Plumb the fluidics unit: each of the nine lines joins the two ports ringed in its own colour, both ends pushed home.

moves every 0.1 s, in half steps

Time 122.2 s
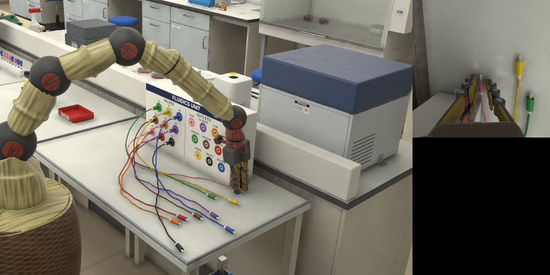C523 R537715650513598516436520426019e445587614

hold
hold
hold
hold
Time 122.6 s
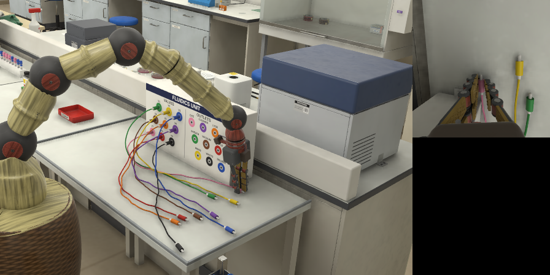C523 R537715650513598516436520426013e445587613

hold
hold
hold
hold
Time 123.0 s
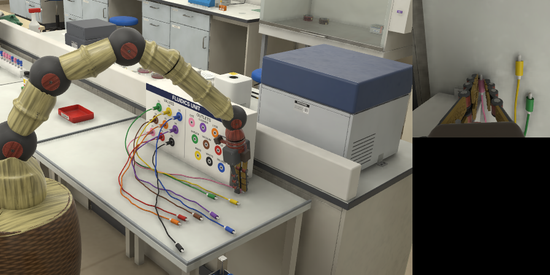C523 R537715650513598516436520426012e445587614

hold
hold
hold
R487488492
